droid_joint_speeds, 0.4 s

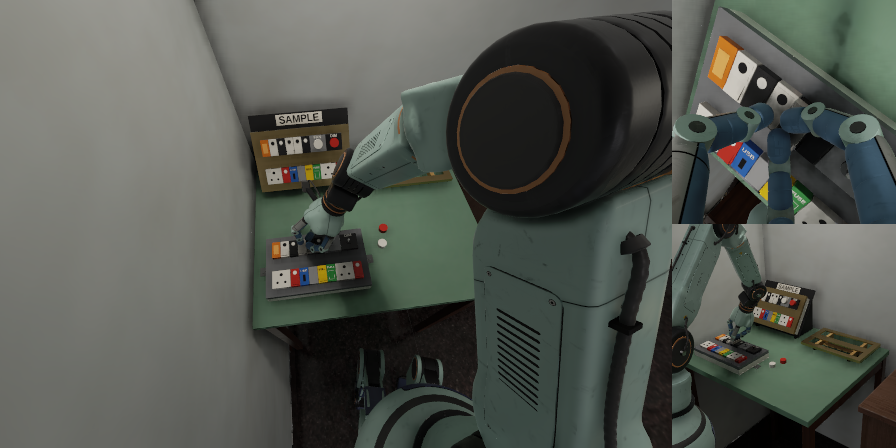R joints -29 27 112 39 36 72, 324 327 65, -18 42 -89, 21 -87 -45, 8, tips 0 -18 147, 9 1 141, -10 1 141. Torso joints 215. Base. Camera 39 216 667, 50 7 -87, 13 -99 0

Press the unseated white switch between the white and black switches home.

[0.01, 0.01, 0.00, 0.02, -0.01, -0.02, 0.50, 0.000, 0.000, 0.000, 0.005, 0.012, -0.003, -0.004, 0.015, -0.002, 0.000, 0.000, 0.000, 0.000]
